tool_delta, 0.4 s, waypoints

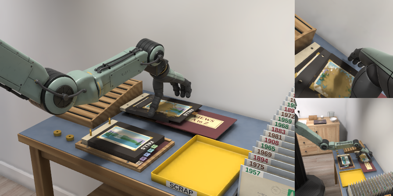R 53 621 1329, 0 100 2, 56 -2 83, 115, tips 19 -34 135, 27 145 135, 6 146 136, -16 146 132. Base. Camera 666, -1 41 91, 100 2 0

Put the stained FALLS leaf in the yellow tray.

R500499509t500500500i500500500r500500500 B500500500
